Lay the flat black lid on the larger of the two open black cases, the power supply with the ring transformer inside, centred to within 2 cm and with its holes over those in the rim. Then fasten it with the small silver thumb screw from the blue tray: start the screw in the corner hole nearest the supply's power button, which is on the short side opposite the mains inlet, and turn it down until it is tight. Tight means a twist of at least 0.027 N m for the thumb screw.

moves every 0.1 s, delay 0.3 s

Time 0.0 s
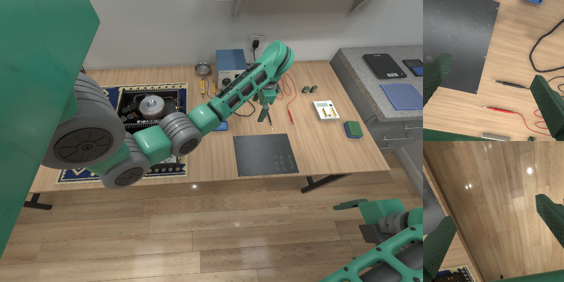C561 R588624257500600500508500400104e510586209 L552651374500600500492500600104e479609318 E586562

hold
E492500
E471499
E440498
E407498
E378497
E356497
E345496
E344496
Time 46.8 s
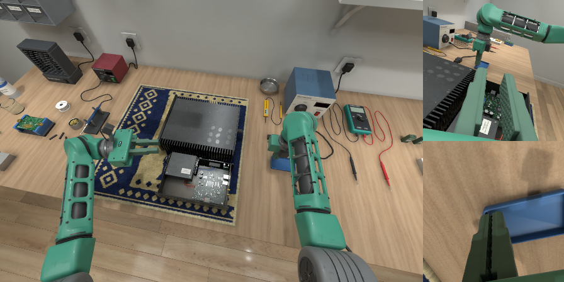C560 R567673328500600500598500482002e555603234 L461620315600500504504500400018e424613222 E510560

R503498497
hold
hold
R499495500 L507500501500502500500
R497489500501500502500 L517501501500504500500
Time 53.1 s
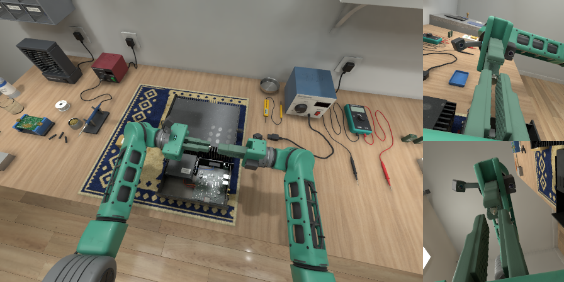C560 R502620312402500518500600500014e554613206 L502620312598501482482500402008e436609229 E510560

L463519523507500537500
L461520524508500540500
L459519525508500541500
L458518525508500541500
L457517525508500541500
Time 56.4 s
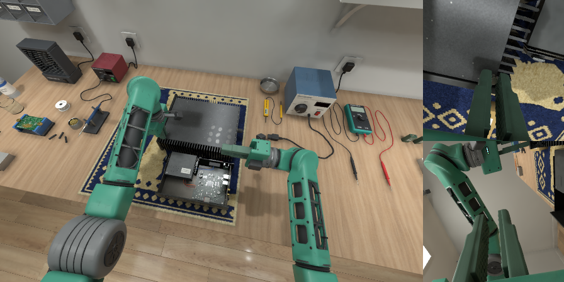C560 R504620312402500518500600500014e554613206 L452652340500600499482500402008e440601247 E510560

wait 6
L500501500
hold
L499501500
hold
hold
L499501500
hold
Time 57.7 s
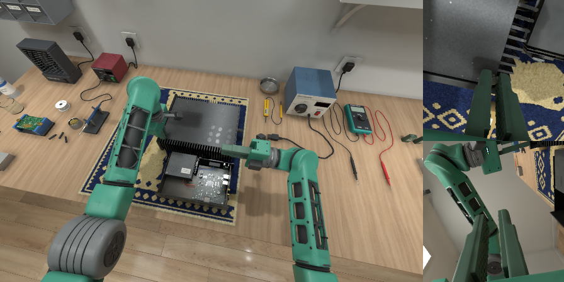C560 R504620312402500518500600500014e554613206 L451652339500600499482499402008e440601247 E510560

hold
L501499500
hold
hold
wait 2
L500501500
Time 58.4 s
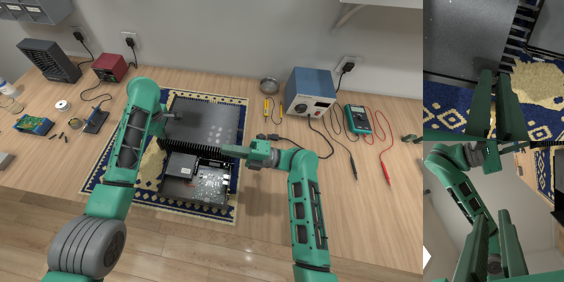C560 R504620312402500518500600500014e554613206 L451652339500600499482499402008e440601247 E510560

hold
L500502500
L500502500
L500502500
L500502500
hold
L500502500
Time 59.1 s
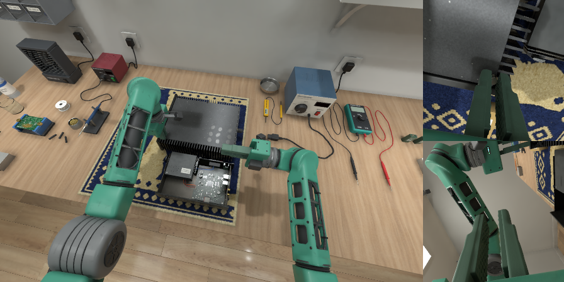C560 R504620312402500518500600500014e554613206 L451653339500600499482499402008e440601247 E510560

L500502500
L500502500
hold
hold
L500502500500523500500
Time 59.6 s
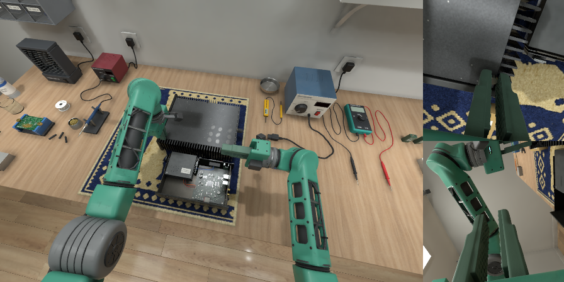C560 R504620312402500518500600500014e554613206 L451653339500600499482499402008e440602247 E510560

L500502500500546500500
L500502500500560500500
L500502500500562500500
L500502501500562500500
L500502501500562500500
L500502501500562500500
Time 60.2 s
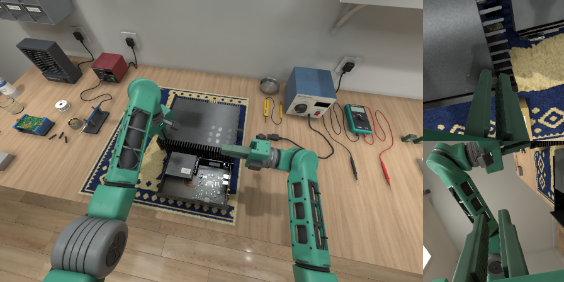C560 R504620312402500518500600500014e554613206 L451654339500600499430500429008e440603247 E510560

Re500499500 L500502501501562500500e500512500
L500502501501563500500
L500502501500563500500
L500502501500563500500
L501502501500562500500
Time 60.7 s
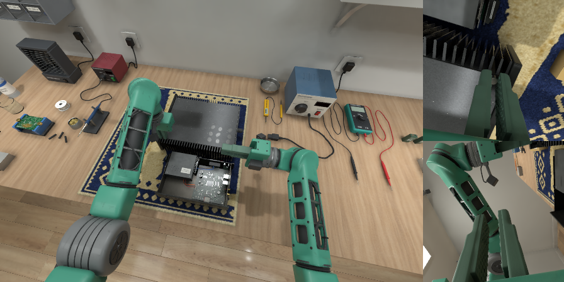C560 R504619312402500518500600500014e554613206 L451653339500600500403500524008e440606247 E510560

L501502501501561500500
L501502501500562500500
L501502500500562500500
L501502500500563500500
L501502500500563499500
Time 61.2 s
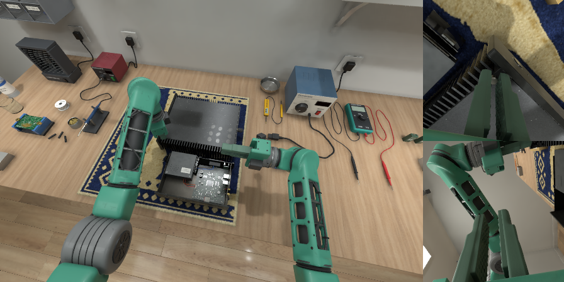C560 R504619312402500518500600500014e554612206 L451653340499600501473499596008e441608247 E510560

L501502500500562499500
L501502500500562500500
L501502500500562500500
L501502500500562500500
L501502500500562500500
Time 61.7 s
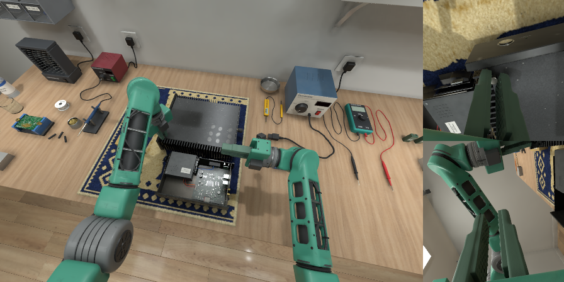C560 R504619312402500518500600500014e554612206 L451653340500600501570499571008e440610248 E510560

L501502500500563500500
L500502500500559500510
L500502500500539500506
L500502500500517500500
hold
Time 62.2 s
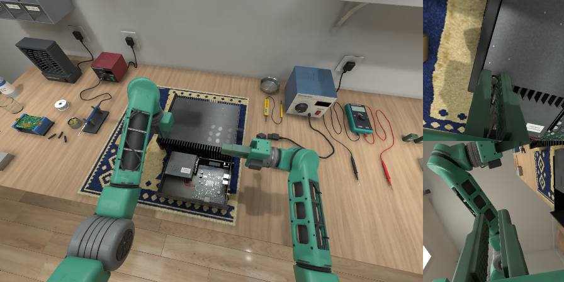C560 R504619312402500518500600500014e554612206 L451653340500600500597500475008e441612248 E510560

hold
hold
L500501499500497500500
L500499500500478500500
L500497500500456500500
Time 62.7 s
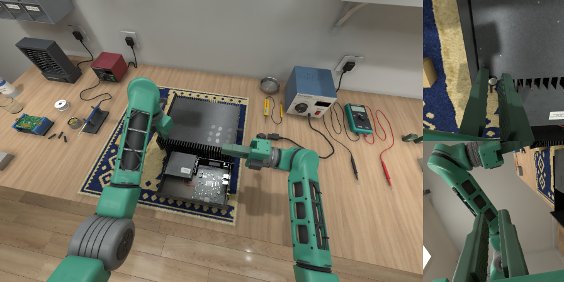C560 R504619312402500518500600500014e554612206 L451653340500600500588500452014e440612248 E510560

L499497500501444501500
L499498500502441503500
L499500500502440504500
L499499500503441503500
L499500500503441502500
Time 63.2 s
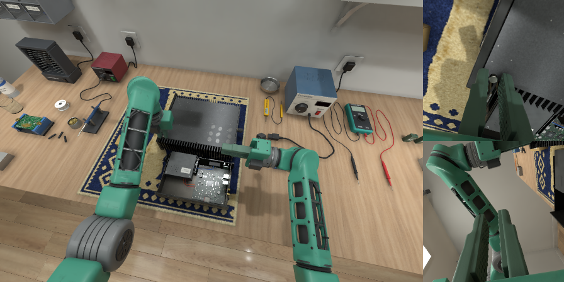C560 R504619312402500518500600500014e554612206 L451652340499600501600501508014e441611248 E510560

L500500500503441500500
L500500500503441500500
L500499500504440500500
L500500500504440500500
L500501500504440499500
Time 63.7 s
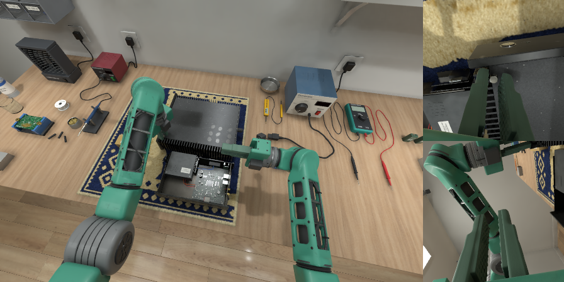C560 R504619312402500518500600500014e554612206 L451652340494600501546501589014e442609247 E510560

L499500500504441499500
L499499500504440499500
L500500500503441499500
L500500500503441499500
L500500500503441499500
